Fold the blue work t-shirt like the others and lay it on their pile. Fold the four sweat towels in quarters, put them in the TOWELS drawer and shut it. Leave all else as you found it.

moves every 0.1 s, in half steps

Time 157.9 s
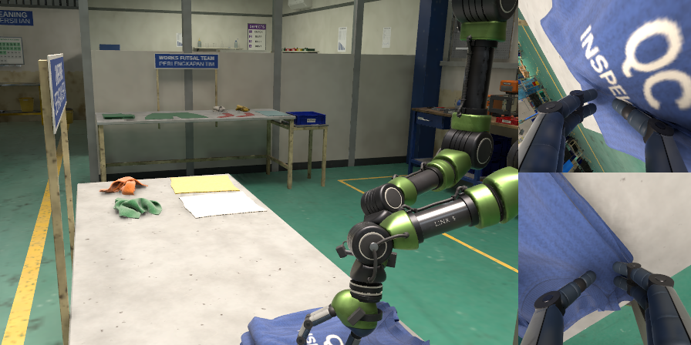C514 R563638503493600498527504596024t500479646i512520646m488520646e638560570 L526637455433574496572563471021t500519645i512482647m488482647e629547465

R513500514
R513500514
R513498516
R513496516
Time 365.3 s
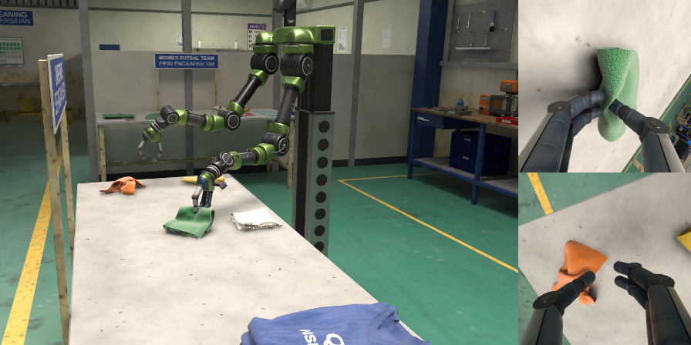C514 R368627838486599495598514515026t500478645i512521647m488521647e460587897 L444646694476584451463446425002t500512644i512493645m488494645e519600801

L513514524
L511514521495500503500
L511514521
L509512521
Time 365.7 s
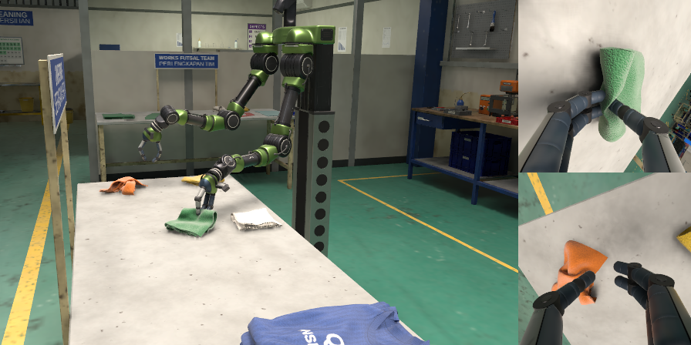C514 R368627838486599495598514515026t500478645i512521647m488521647e460587897 L446649698475583449464444426002t500512644i512493645m488494645e522602804

L510510519498500501500
L510510519
L510508517496500501500
L508508516
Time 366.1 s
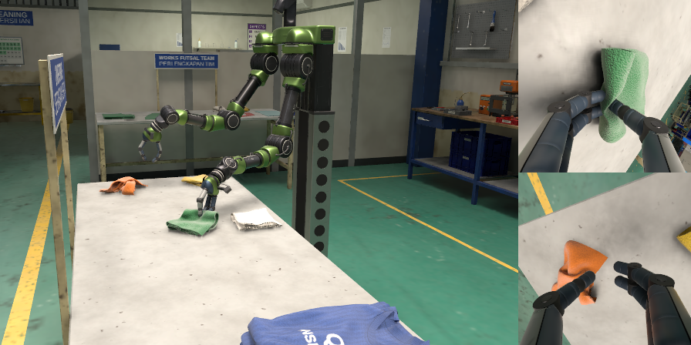C514 R368627838486599495598514515026t500478645i512521647m488521647e460587897 L448651700475582448464442426002t500512644i512493645m488494645e524603807

L508508516
L507506514498500501500
L507506514
L507506514498500501500
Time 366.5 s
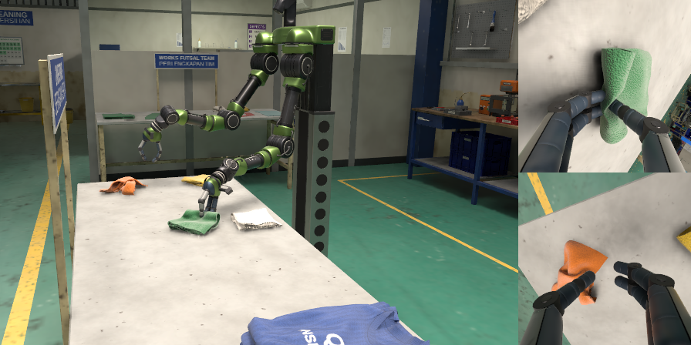C514 R368627838486599495598514515026t500478645i512521647m488521647e460587897 L449653703474581447465441427002t500512644i512493645m488494645e526604809

L507506514
L507504512498500501500
L506502510
L504502509
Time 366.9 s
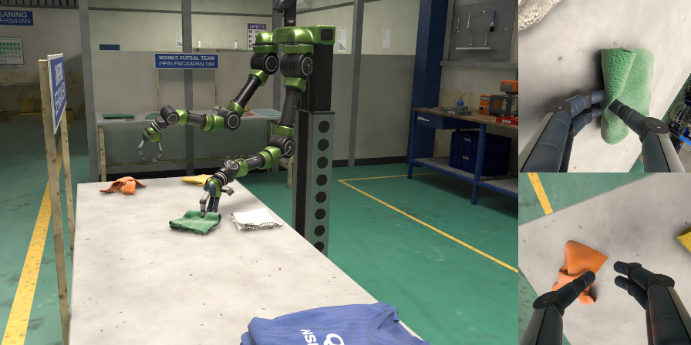C514 R368627838486599495598514515026t500478645i512521647m488521647e460587897 L449654704474580447465441428002t500512644i512493645m488494645e527605811

L504502509498502500500
hold
hold
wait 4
L502500500
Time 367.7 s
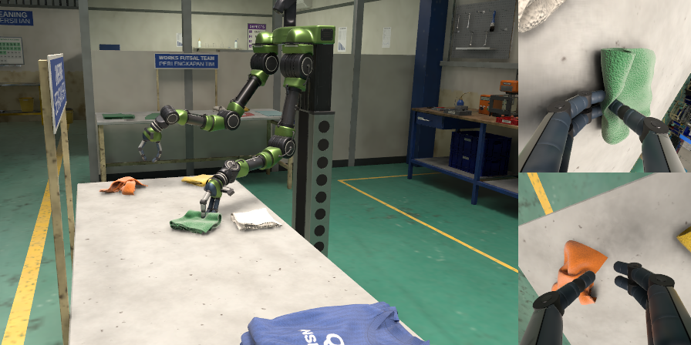C514 R368627838486599495598514515026t500478645i512521647m488521647e460587897 L450655705474580446465440428002t500512644i512493645m488494645e528605811

hold
hold
hold
L500496500t500477488m500516492
L498494500t500484492i500510495m500510495
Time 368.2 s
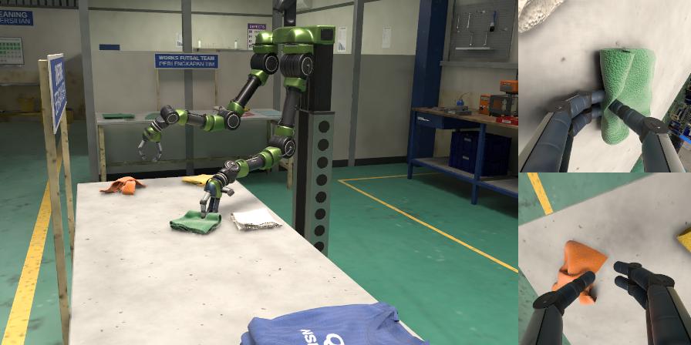C514 R368627838486599495598514515026t500478645i512521647m488521647e460587897 L450655705474580446465440428002t500512644i512493645m488494645e527605811

L499494498t500496498i500498499m500498499
L499494498t500506501i500490501m500489501
L499494498t500507501i500489501m500488501
L500492498t500507501i500491501m500490501
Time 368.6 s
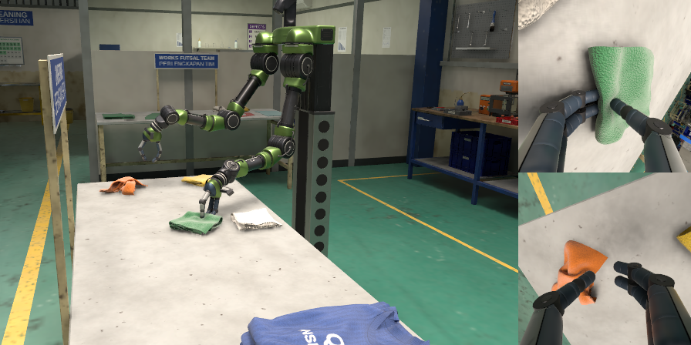C514 R368627838486599495598514515026t500478645i512521647m488521647e460587897 L449654704474580446464440428017t500518645i512483646m488484646e527605811

Lt500505501i500495501
Lt500501501i500499501m500499501
Li500501500m500501500
Lt500499500
hold
Li500501500
hold
L503496505502498499500
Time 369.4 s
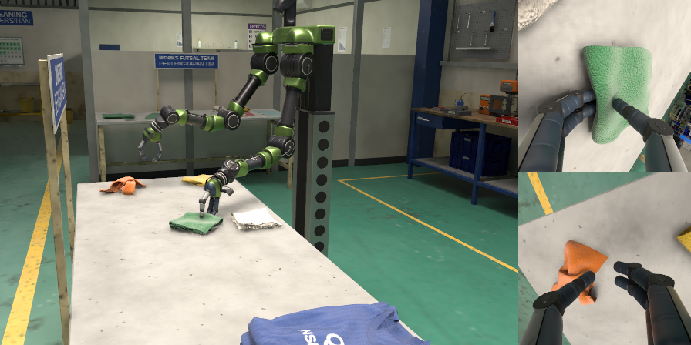C514 R368627838486599495598514515026t500478645i512521647m488521647e460587897 L449654704474580446464440428021t500519646i512482646m488481647e527605811

L504496507507498498500
L505496512509500496500
L507496514509500496500
L508496516512500495500
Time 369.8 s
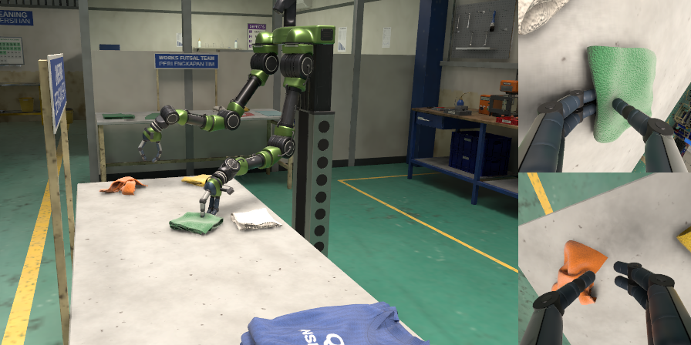C514 R368627838486599495598514515026t500478645i512521647m488521647e460587897 L450654705475583450464444426021t500520646i512482646m488481647e527605811

L508496518514500493500
L509496521516500492500
L511494523518500492500
L511496523518500492500
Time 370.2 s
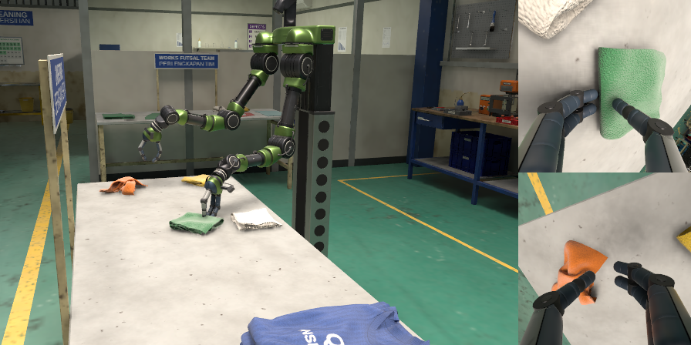C514 R368627838486599495598514515026t500478645i512521647m488521647e460587897 L452654708479588457462453421021t500520646i512482646m488481647e527605811

L512494526518500492500
L514494526519500490500
L516490527519500490500
L516490529519500490500
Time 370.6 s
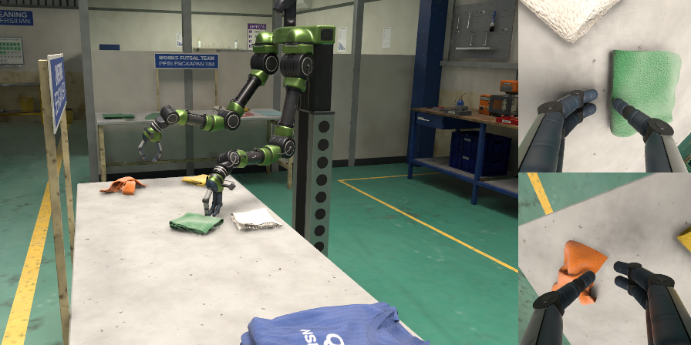C514 R368627838486599495598514515026t500478645i512521647m488521647e460587897 L454653713484593468459464416021t500520646i512482646m488481647e527605811

L512488528516502492500
L509488529516502492500
L507482529516504492500
L506478528514504493500
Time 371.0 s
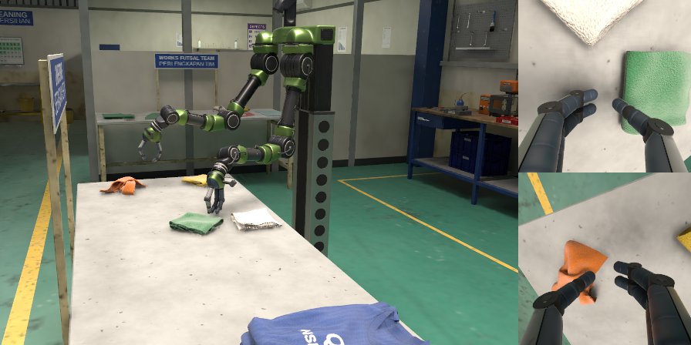C514 R368627838486599495598514515026t500478645i512521647m488521647e460587897 L456652717489597477457475413021t500520646i512482646m488481647e527605811

L504472528512506493500
L503468530512506493500
L502462527512508493500
L500462527512506495500
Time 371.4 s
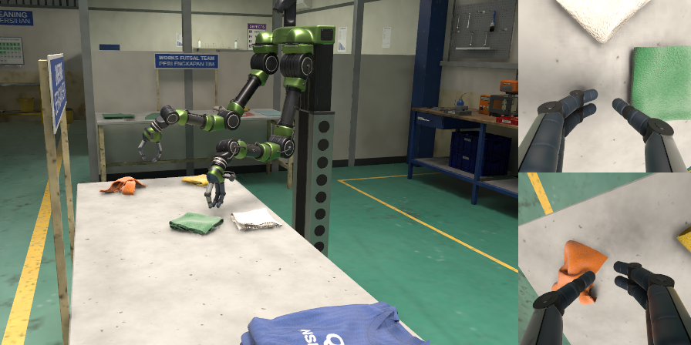C514 R368627838486599495598514515026t500478645i512521647m488521647e460587897 L456647722492599485453483414021t500520646i512482646m488481647e526605810

L498462524510506494500
L499464522510504494500
L497468520507504496500
L498472516507504498500
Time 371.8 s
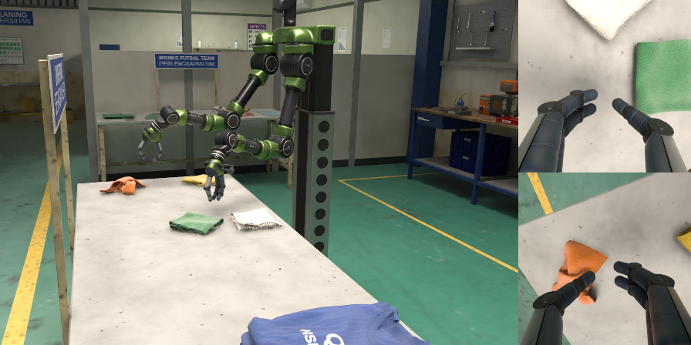C514 R368627838486599495598514515026t500478645i512521647m488521647e460587897 L456641726495599490450489414021t500520646i512482646m488481647e525604809

L499480512
L501488506502502499500
hold
hold
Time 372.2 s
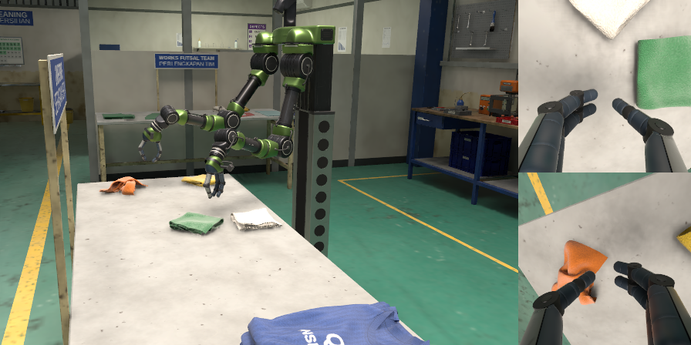C514 R368627838486599495598514515026t500478645i512521647m488521647e460587897 L456639727496600492448491415021t500520646i512482646m488481647e524604809

hold
R501498515t500498500i500502500m500502500 L498496516500502500500t500506500i500494500m500495500
R498498526500502500500 L493494529500504500500
R496498542 L489492547500506500500m500495500
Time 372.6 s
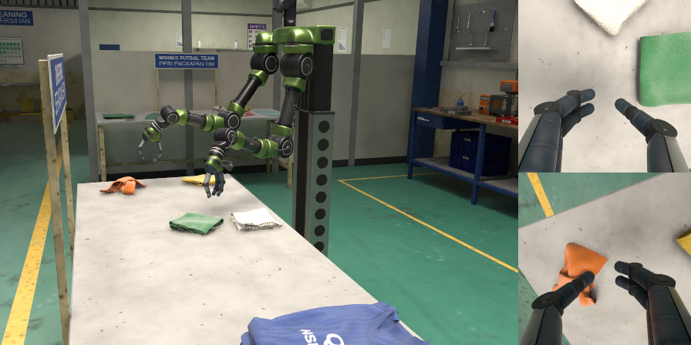C514 R368627840486599495598514515029t500477645i512522647m488523647e461587897 L455638730496600492447491416030t500524646i512477646m488478647e525604809

R493500554500504498500 L484490558500510500500
R490500566500506498500 L481488571500512500500
R488502573501506496500 L476486583500514500500
R486502581499506498500 L473486592502516500500
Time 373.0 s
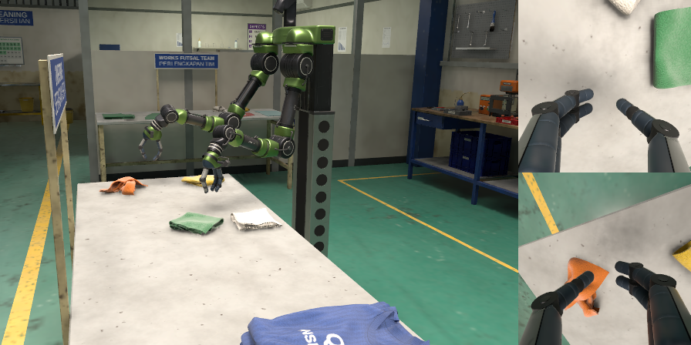C514 R366628851488599496598513512030t500476645i512523647m488523647e461590902 L451637742495600493441491420033t500525646i512476647m488476647e527605814

R485504587499506498500 L472484598502518500500
R483506588501506496500 L471484602502518500500
R478504589501506496500 L471484602501518502500
R477506587501506496500 L471484602501518502500
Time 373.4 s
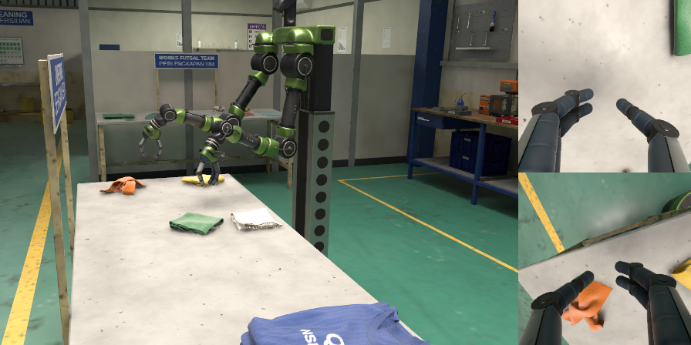C514 R363629866490599496599511508030t500476645i512523647m488523647e461592909 L446634759494600494433491426033t500525646i512476647m488476647e530607820

R475508587500506498500 L471484602502518500500
R473510584502506499500 L471486602502518500500
R473512584502506499500 L471486602502518500500
R473514584502506499500 L471486602502518500500
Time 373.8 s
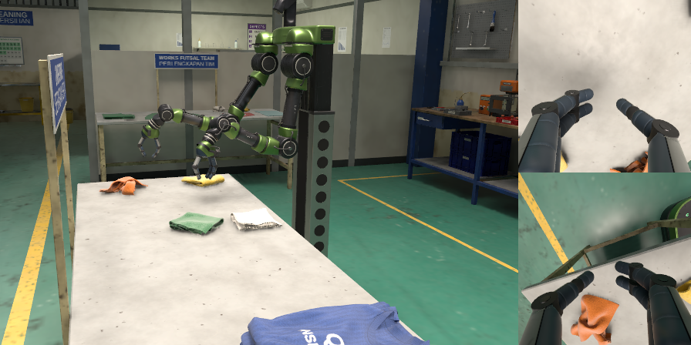C514 R358631881491600497599509505030t500476645i512523647m488523647e460593914 L440632777493600495426491434033t500525646i512476647m488476647e532607824

R473516584502506499500 L471484602502518500500
R471518584502506499500 L471484602502518500500
R472520582 L472484600501518502500
R472522580502506499500 L473486596502518500500
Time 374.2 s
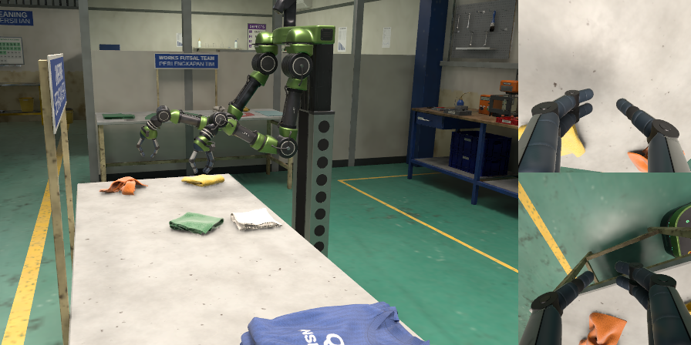C514 R353634895492600499600508502030t500476645i512523647m488523647e458593919 L435629794492600496419491442033t500525646i512476647m488476647e532607826

R474520574 L474486590502516500500
R478518567502504500500 L476486581502514500500
R480518557500504500500 L481490571502512500500
R485516546 L484492558501510502500
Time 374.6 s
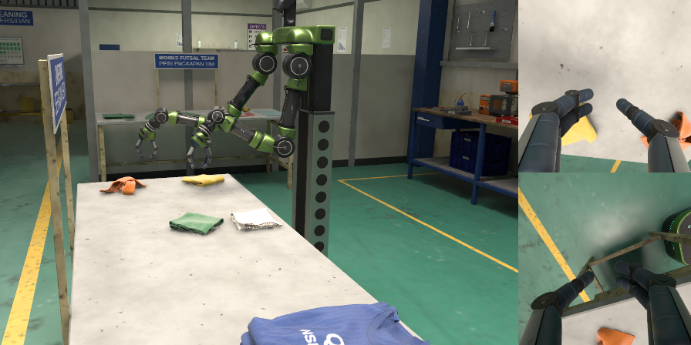C514 R349638906493600499600507499030t500476645i512523647m488523647e455592923 L431627808492600497414492449033t500525646i512476647m488476647e530607828

R489510536500504500500 L489492545500508500500
R495506521 L493494527
hold
R501500502502500500500
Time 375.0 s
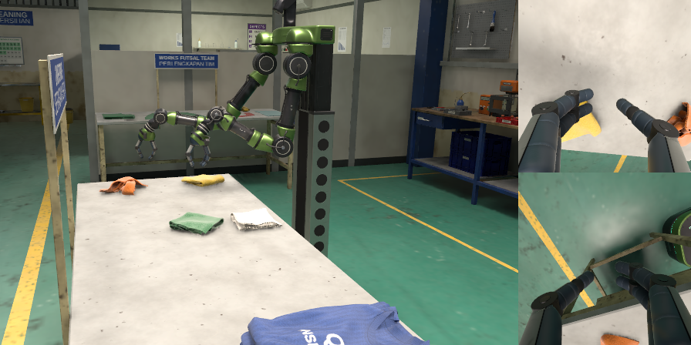C514 R347639910493600500600507498030t500476645i512523647m488523647e454591925 L429627813492600497413492452033t500525646i512476647m488476647e529607828

hold
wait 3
R502498499 L502500499
L503500497
hold
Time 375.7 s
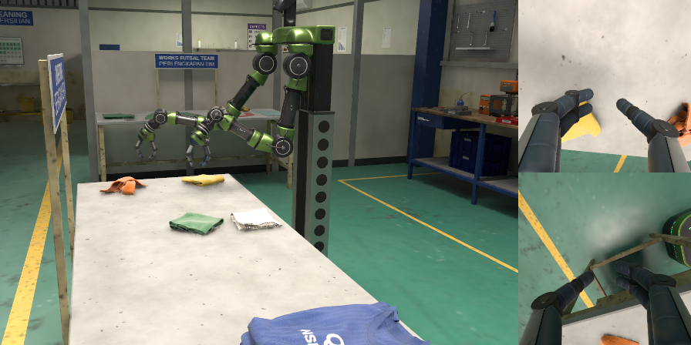C514 R347639910493600500600507498030t500476645i512523647m488523647e454591924 L429627813492600497413492452033t500525646i512476647m488476647e529607828

R502496499
hold
hold
hold
hold
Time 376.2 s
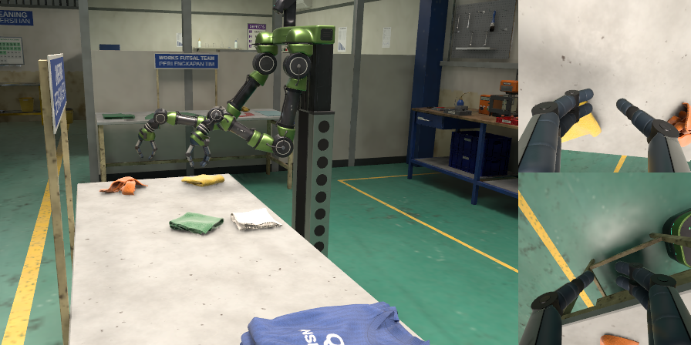C514 R347639910493600500600507498030t500476645i512523647m488523647e454591924 L430627812492600497413492452033t500525646i512476647m488476647e529607828

B501506500
B503516500
B505528499
B507538499
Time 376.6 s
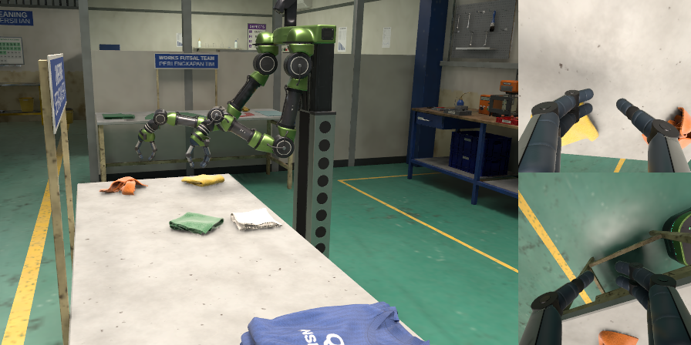C514 R349639902493600500600507498030t500476645i512523647m488523647e455591918 L431626805492600497413492452033t500525646i512476647m488476647e529607822

B508548500
B509555500
B511560499
B512563499
